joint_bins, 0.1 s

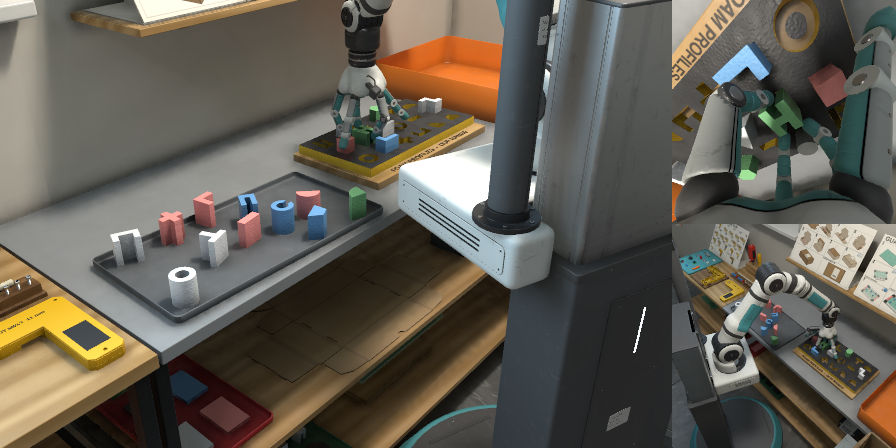R joints -4 30 105 0 45 -17, 584 35 845, 0 0 -100, 93 36 0, 50, tips 0 -33 146, 108 -35 134, 19 27 146, -19 26 146, -109 -35 133. Torso joints 604. Base. Camera -677 764 1410, 78 -41 -48, -47 -88 -2

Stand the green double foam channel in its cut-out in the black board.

128 128 128 128 128 128 87 128 128 128 129 128 127 128 128 128 128 128 128 128 128 128 128 128 128 128
